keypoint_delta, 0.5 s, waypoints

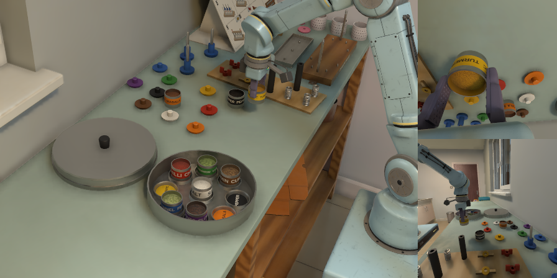R 164 811 1319, 0 100 0, -45 1 -89, 47. Camera 920, 3 59 80, 100 -5 0

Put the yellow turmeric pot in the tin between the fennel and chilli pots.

R385498342496500492505500509
